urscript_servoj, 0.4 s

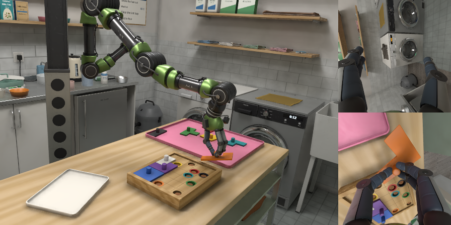R joints 55 45 41 7 -108 17, 447 -735 90, 10 -27 -96, 30 -91 29, 6, tips 0 -12 145, 12 11 146, -12 12 147. L joints 5 -8 138 -2 -106 5, 519 271 274, 88 16 -44, -44 -8 -90, 126, tips 0 75 145, 12 -74 147, -12 -74 147. Torso joints 740. Base. Camera -104 -1622 548, 35 89 -29, 94 -34 7
servoj([0.9565, 0.7923, 0.7140, 0.1257, -1.8930, 0.3041]) # right
rq_move(242) # right
set_thumb([0.000, -0.012, 0.145]) # right
set_index([0.012, 0.011, 0.146]) # right
set_middle([-0.012, 0.012, 0.147]) # right
servoj([0.0805, -0.1438, 2.4104, -0.0391, -1.8522, 0.0792]) # left
rq_move(0) # left
set_thumb([0.000, 0.075, 0.145]) # left
set_index([0.012, -0.074, 0.147]) # left
set_middle([-0.012, -0.074, 0.147]) # left
set_torso([0.740])
set_base([0.000, 0.000, 0.0000])

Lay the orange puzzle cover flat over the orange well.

servoj([1.1397, 0.7807, 0.7260, 0.4588, -1.8031, 0.8123]) # right
rq_move(255) # right
set_thumb([0.000, 0.002, 0.138]) # right
set_index([0.012, 0.001, 0.142]) # right
set_middle([-0.012, -0.001, 0.141]) # right
servoj([0.0816, -0.1432, 2.4093, -0.0387, -1.8519, 0.0788]) # left
set_base([0.000, 0.000, 0.0002])
